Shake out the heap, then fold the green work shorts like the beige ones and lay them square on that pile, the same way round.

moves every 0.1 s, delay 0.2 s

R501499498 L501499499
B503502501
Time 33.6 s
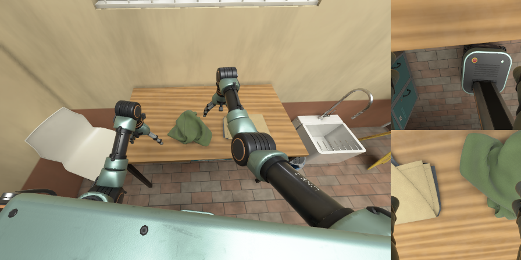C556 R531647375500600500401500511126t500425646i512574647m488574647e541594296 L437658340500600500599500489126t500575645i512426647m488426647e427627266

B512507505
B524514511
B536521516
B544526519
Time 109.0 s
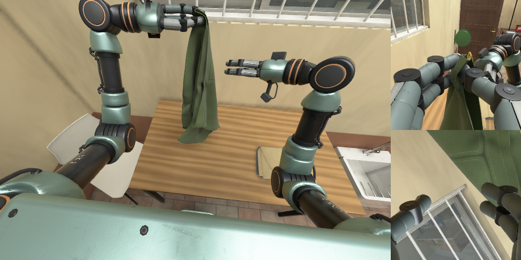C556 R533567354429534562430453446055t500463645i512536647m488535647e574615276 L501536360600503506506500400000t500507646i512496647m488496647e437597308

R525492478500500500500
R528496483498500501500
R525499490494501506500
R519501496490502511500
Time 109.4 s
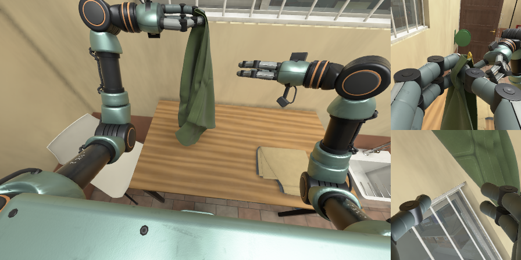C556 R541563346430534563429453447055t500463645i512536647m488535647e592612270 L501536360600503506506500400000t500507646i512496647m488496647e437597308

R516504500488503512500
R516506501487503512500
R517509501487503513500
R519510501487503513500
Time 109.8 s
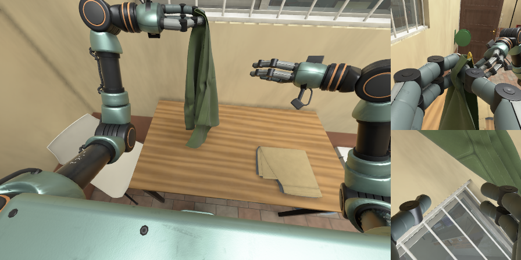C556 R549564345428533561435438456055t500463645i512536647m488535647e610604260 L501536360600504506506500400000t500507646i512496647m488496647e436597309

R521511502487504512500
R521512503487504512500
R519513504487503512500
R519514504487503513500
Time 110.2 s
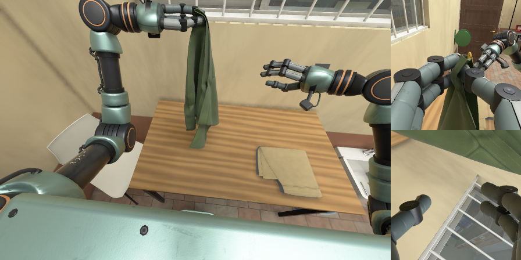C556 R558569346424531558448418475055t500463645i512536647m488535647e619599251 L501536360600503506506500400000t500507646i512496647m488496647e437597309

R517513503487503512500
R515513502487504512500
R512511502487503511500
R511510501486503511500
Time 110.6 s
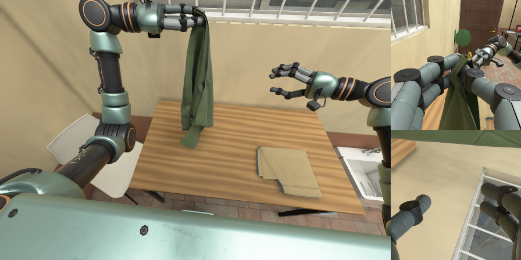C556 R566575348421527555464407495055t500463645i512536647m488535647e623596246 L501536360600503506506500400000t500507646i512496647m488496647e437597308

R509509501485503510500
R508509501485503510500
R507508500485503510500
R507508500484503510500
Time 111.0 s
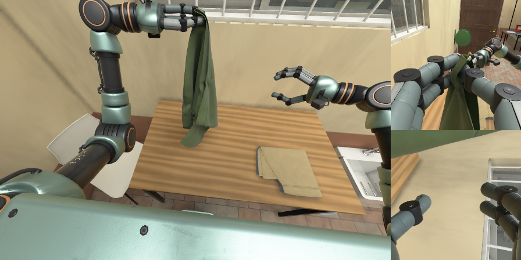C556 R571580349420526553480403516055t500463645i512536647m488535647e623597245 L501536360600504506506500400000t500507646i512496647m488496647e437597309

R507508500485502509500
R506508500485502509500
R506509500485503509500
R506509501485503510500
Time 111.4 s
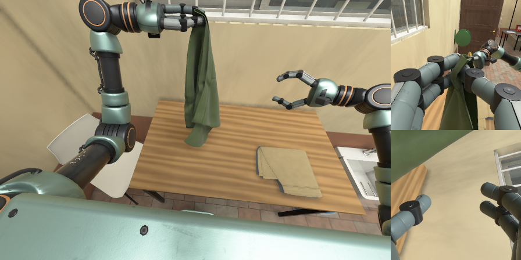C556 R575584350418526550495408538055t500463645i512536647m488535647e622598246 L501536360600504506506500400000t500507646i512496647m488496647e437597309

R506509500485502510500
R506509500485502510500
R506510500484503509500
R505510501484503509500
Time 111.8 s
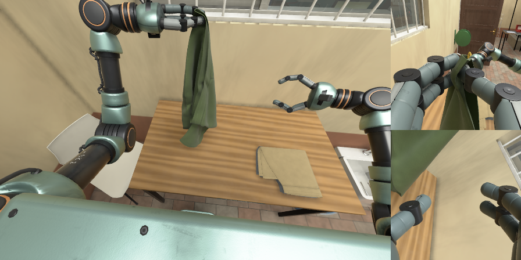C556 R578588351416525548509419558055t500463645i512536647m488535647e620600247 L501536360600504506506500400000t500507646i512496647m488496647e437597308

R504510500485503509500
R504510500485503510500
R504510500485503510500
R504509500486502509500
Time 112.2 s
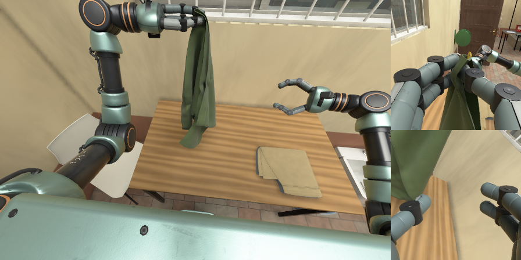C556 R580593352414523546523437574055t500463645i512536647m488535647e618601249 L501536360600504506506500400000t500507646i512496647m488496647e437597308

R503507500488502507500
R501505500491501505500
R500502499495501503500
hold
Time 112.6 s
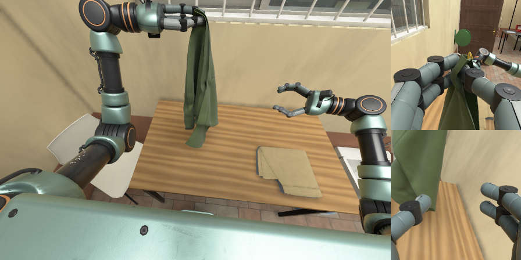C556 R582597352413521544532456584055t500463645i512536647m488535647e617603250 L501536360600504506506500400000t500507646i512496647m488496647e437597308

hold
hold
hold
hold
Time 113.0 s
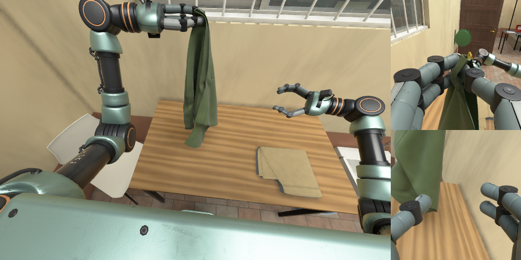C556 R582598352413521544533459585055t500463645i512536647m488535647e616603250 L501536360600503506506500400000t500507646i512496647m488496647e437597308

R498499499
hold
hold
hold
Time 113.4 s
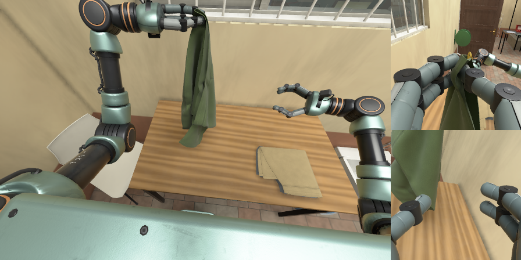C556 R582598352413521544533459585055t500463645i512536647m488535647e616603250 L501536360600504506506500400000t500507646i512496647m488496647e437597308

hold
hold
hold
hold
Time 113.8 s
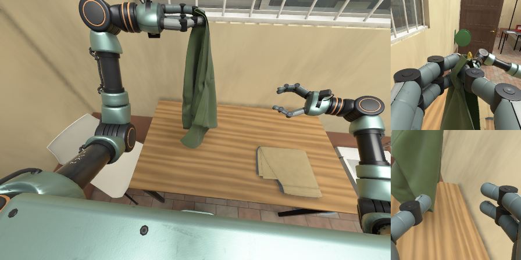C556 R582598352413521544533459585055t500463645i512536647m488535647e616603250 L501536360600504506506500400000t500507646i512496647m488496647e437597308

hold
hold
hold
hold
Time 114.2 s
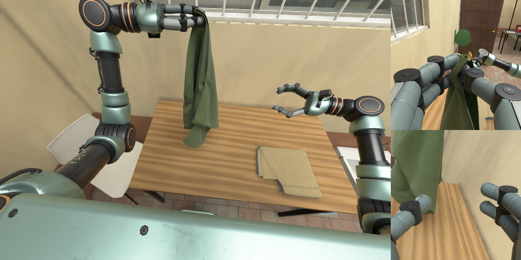C556 R582598352413521544533459585055t500463645i512536647m488535647e616603250 L501536360600504506506500400000t500507646i512496647m488496647e437597308

hold
hold
hold
hold
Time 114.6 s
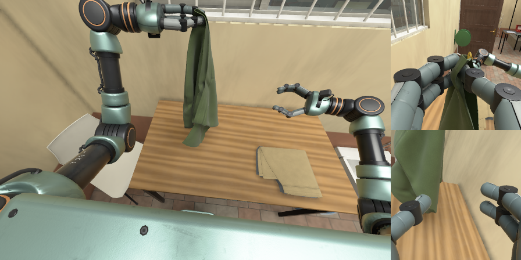C556 R582598352413521544533459585055t500463645i512536647m488535647e616603250 L501536360600504506506500400000t500507646i512496647m488496647e437597308

hold
hold
hold
hold
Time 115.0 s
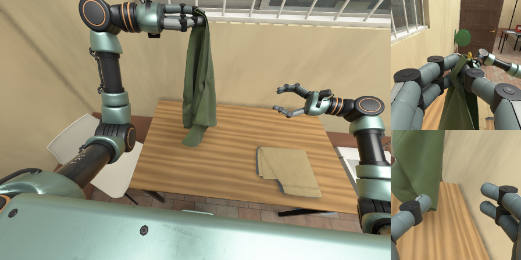C556 R582598352413521544533459585055t500463645i512536647m488535647e616603250 L501536360600504506506500400000t500507646i512496647m488496647e437597308

hold
hold
hold
hold
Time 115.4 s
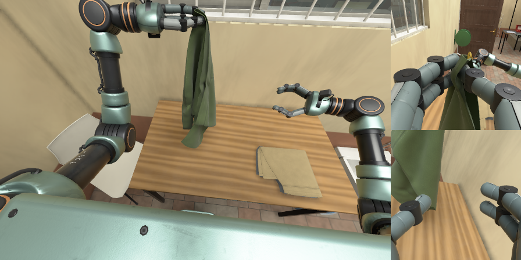C556 R582598352413521544533459585055t500463645i512536647m488535647e616603250 L501536360600504506506500400000t500507646i512496647m488496647e437597308

hold
hold
hold
hold
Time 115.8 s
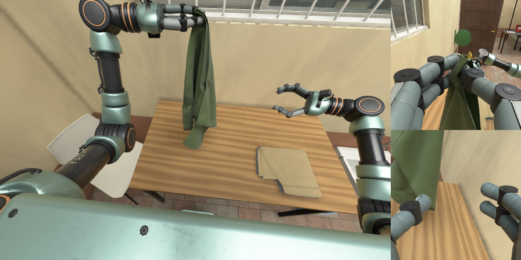C556 R582598352413521544533459585055t500463645i512536647m488535647e616603250 L501536360600504506506500400000t500507646i512496647m488496647e437597308

hold
hold
hold
hold
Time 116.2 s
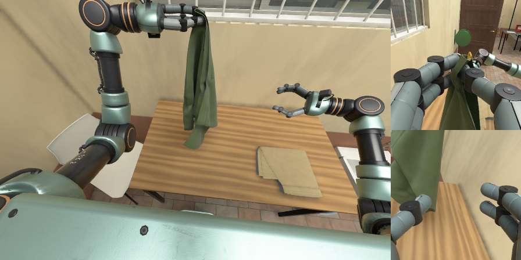C556 R582598352413521544533459585055t500463645i512536647m488535647e616603250 L501536360600504506506500400000t500507646i512496647m488496647e437597308

hold
hold
hold
hold
